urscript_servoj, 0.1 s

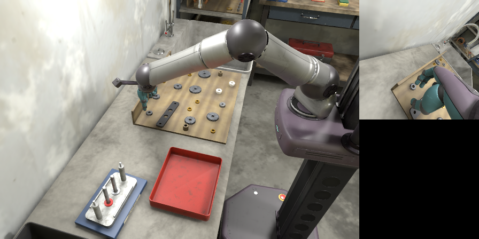R joints -30 58 -37 78 -8 43 87, 657 -20 973, 1 1 -100, 34 -94 0, 34, tips 15 22 124, 24 71 125, 7 71 125, -10 40 66, -21 39 60. Torso joints 771. Base. Camera 357 810 1697, 13 -72 -68, -98 -20 1
servoj([-0.5309, 1.0093, -0.6428, 1.3551, -0.1444, 0.7571, 1.5197])
rq_move(164)
set_thumb([0.015, 0.022, 0.124])
set_index([0.024, 0.071, 0.125])
set_middle([0.007, 0.071, 0.125])
set_ring([-0.010, 0.040, 0.066])
set_little([-0.021, 0.039, 0.060])
set_torso([0.771])
set_base([0.000, 0.000, 0.0000])

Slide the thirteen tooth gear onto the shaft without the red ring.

servoj([-0.4674, 1.1043, -0.6610, 1.2708, -0.0994, 0.8400, 1.5989])
